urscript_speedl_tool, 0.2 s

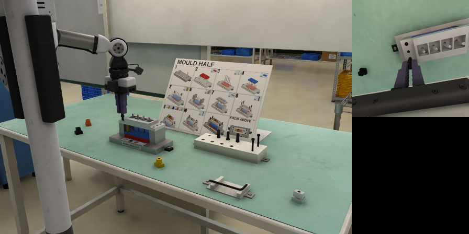R -201 333 1152, 0 100 1, 81 0 -58, 9. Base. Camera 452, -1 30 95, 100 2 0

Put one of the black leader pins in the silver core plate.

speedl(in_tool([0.000, 0.000, 0.044, 0.00, 0.00, 0.00]), a=5)
rq_move(255)
set_base([0.000, 0.000, 0.00])
